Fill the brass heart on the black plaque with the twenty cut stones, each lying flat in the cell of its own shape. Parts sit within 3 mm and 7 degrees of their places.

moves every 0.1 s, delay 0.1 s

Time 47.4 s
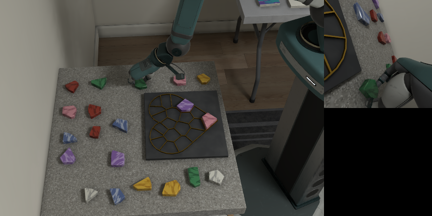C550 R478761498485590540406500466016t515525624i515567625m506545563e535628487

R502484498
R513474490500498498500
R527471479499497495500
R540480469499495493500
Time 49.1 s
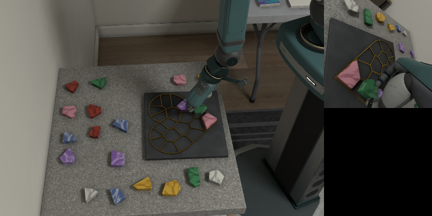C550 R525751462498592538427524436017t515525624i515567625m506545562e549607463

R500501499
hold
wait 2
R500504501499501502500t502509498
R500507502498502504500
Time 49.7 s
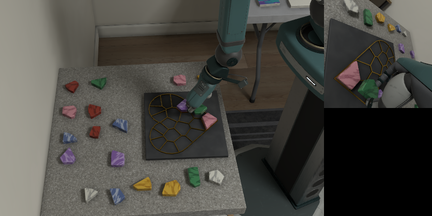C550 R525751461497592538427524436017t515525624i515567625m506545562e549607463

R501509502
R501509501
R500508500
R500507500500500500500
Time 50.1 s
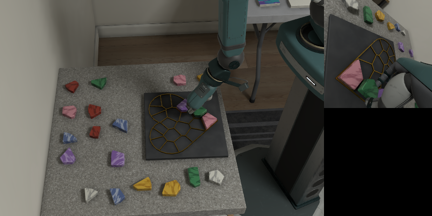C550 R525754462495593537425521437017t516525624i515567625m506545562e546611463

R500506500
hold
R499503499
hold
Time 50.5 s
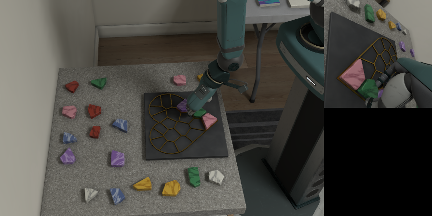C550 R525756462495593537425521437017t516524624i515567625m506545562e545613463

hold
hold
Rt501505499i501496499
Rt500501500i500501500
R500499500t500498500i500502500
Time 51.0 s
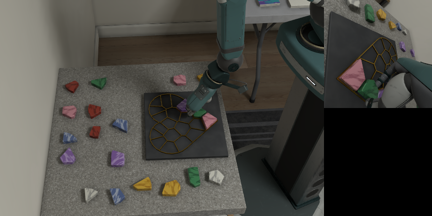C550 R525756462495593537425521437017t515524624i516567625m506545562e544613463

R500497500t500496500i500504500
R500493500t500489500i500511500m500499503
R500489500t500489500i500511500m500499506
R500486500t500493500
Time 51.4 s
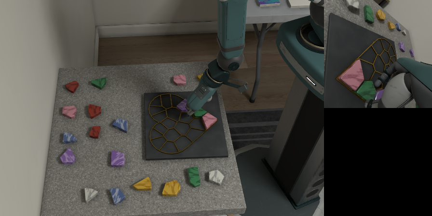C550 R525755462495593537425521437024t515520624i516572625m506545563e546611463

R498485499t500498500m500500506
R485491493498504498500m500500506
R468498486495507497500
R452503480494511496500m500500504
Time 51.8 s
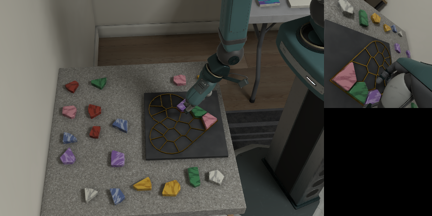C550 R522749460496593536424521438034t515513624i516580625m506544571e551606463

R443503475492513495500
R440503473492514495500
R439502472492515496500
R439502472492515497500
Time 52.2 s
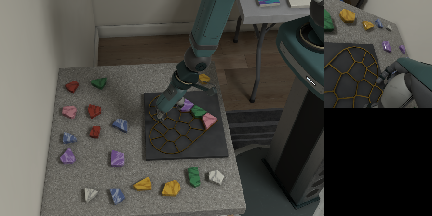C550 R501750451509596526416521451034t515513624i516580625m506544574e547610461

R439501472492515498500
R439503473492515498500
R439506473492515499500
R439506472492515499500
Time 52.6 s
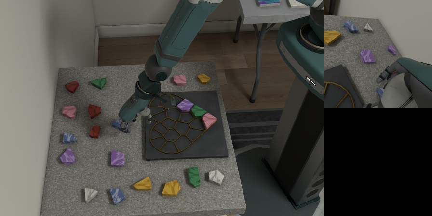C550 R475751439518598512408521468034t515513624i516580625m506544574e540621457

R439505472492515500500
R440504473492515500500
R441504475492515501500
R449504478493513501500
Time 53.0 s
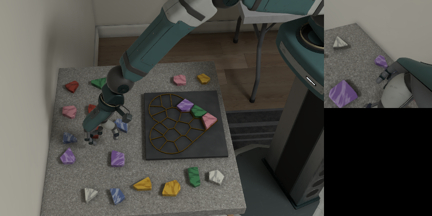C550 R450752427521598497403520487034t515513624i516580625m506544574e532639454

R460504482494510501500
R477503490496506502500
hold
R498500500
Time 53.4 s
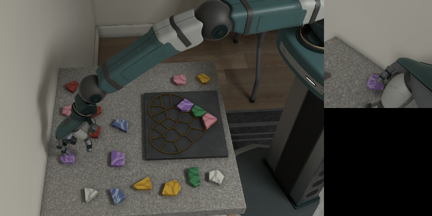C550 R434753420520597486402520500034t515513624i516580625m506544574e529660452

hold
R500502500500500500500
R500506500
R501510501
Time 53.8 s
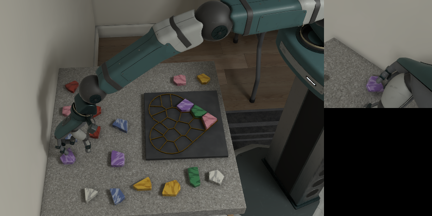C550 R433753420519597485402519500034t515513624i516580625m506544574e529659452

R501511501
R500509500
R501505500
R504504499
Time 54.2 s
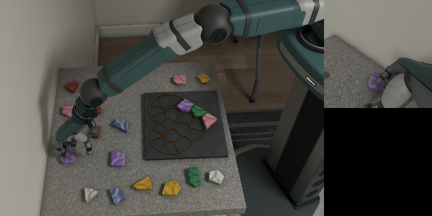C550 R433757420519597485402519500034t515513624i516579625m506544574e528662452

R510504497500499499500i499501500
R517504495i499500501
R524504493500498499500
R528505492500497499500
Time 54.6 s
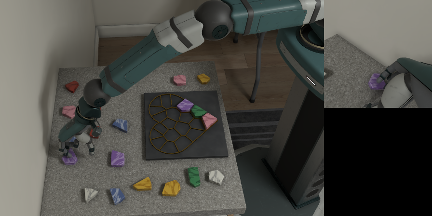C550 R436756419518597485402518499035t515513624i515582625m506544574e529657451

R527505492
R523505493500498498500i501496500
R514502495
R507499497i501495500
